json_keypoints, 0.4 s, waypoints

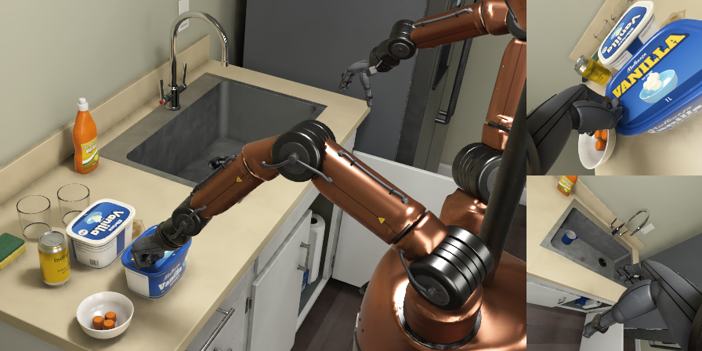R 398 -404 346, 0 -1 -100, 91 -43 0, 81, tips 13 -10 103, 18 89 104, 3 90 105, -11 90 102. L 646 169 91, -1 0 -100, -99 -15 1, 0, tips 29 -54 86, 17 -35 53, 5 -34 54, -8 -31 50. Camera -24 1171 1138, 32 -77 -55, -90 -43 7
{"right": {"points": [398.6, -403.2, 466.0, 353.0, -382.4, 346.0, 444.0, -425.2, 346.1], "thumb": [12.5, -10.3, 103.3], "index": [17.7, 89.0, 104.3], "middle": [3.3, 89.6, 105.3], "ring": [-10.5, 89.9, 102.2]}, "left": {"points": [647.0, 169.2, 210.6, 636.3, 167.9, 90.7, 656.1, 171.0, 90.6], "thumb": [28.8, -54.0, 86.2], "index": [17.2, -35.2, 53.3], "middle": [4.6, -34.2, 53.5], "ring": [-8.4, -31.3, 49.5]}}

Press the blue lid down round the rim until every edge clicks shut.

{"right": {"points": [398.9, -404.5, 466.2, 353.3, -383.7, 346.1, 444.3, -426.5, 346.2]}, "left": {"points": [645.6, 168.9, 190.6, 634.9, 167.7, 70.7, 654.6, 170.7, 70.6], "thumb": [28.5, -54.4, 85.8], "index": [17.5, -35.6, 53.3], "middle": [4.6, -34.2, 53.4], "ring": [-8.6, -30.5, 50.3]}}
